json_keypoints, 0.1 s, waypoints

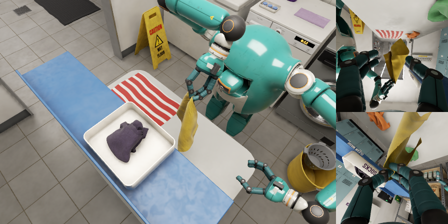R 462 1 1248, 59 -1 -81, -60 67 -44, 0, tips 0 -4 144, 12 1 146, -12 4 146. L 444 289 1021, 0 -94 -33, 100 0 0, 60, tips 0 39 146, 12 -38 147, -12 -38 146. Base. Camera 846 239 1809, -41 -37 -83, -70 72 2
{"right": {"points": [391.8, 2.4, 1345.2, 468.0, -5.4, 1252.4, 456.0, 7.9, 1243.5], "thumb": [0.0, -4.1, 143.8], "index": [11.5, 1.3, 146.0], "middle": [-11.5, 4.3, 146.5]}, "left": {"points": [443.8, 402.5, 1061.1, 483.5, 289.3, 1021.1, 403.7, 289.5, 1020.9], "thumb": [0.0, 39.1, 145.7], "index": [11.5, -37.8, 146.6], "middle": [-11.5, -37.9, 146.4]}, "base": [0.0, 0.0, 0.000]}

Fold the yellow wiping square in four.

{"right": {"points": [386.9, -6.7, 1357.0, 468.1, -4.5, 1268.0, 454.2, 5.7, 1257.9], "thumb": [0.0, 24.1, 124.5], "index": [11.5, -21.9, 131.5], "middle": [-11.5, -20.6, 132.2]}, "left": {"points": [443.8, 402.4, 1061.0, 483.9, 289.2, 1021.0, 403.3, 289.3, 1020.8], "thumb": [0.0, 39.5, 145.8], "index": [11.5, -38.4, 146.6], "middle": [-11.5, -38.5, 146.4]}, "base": [0.3, 0.3, 0.000]}
